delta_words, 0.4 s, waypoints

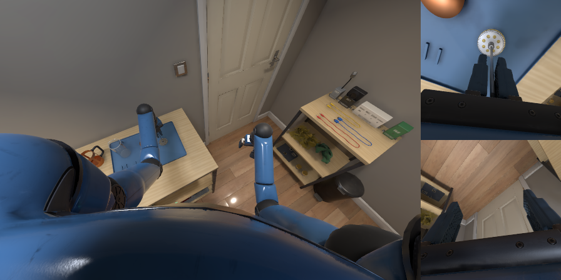R 224 714 386, 0 98 20, -100 -2 9, 94. L -336 764 500, 0 100 1, 71 -1 70, 15. Base. Camera 1749, 0 86 51, 100 0 0

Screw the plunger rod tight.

R right 0 L up 2 away 1 ccw 54 B500500500
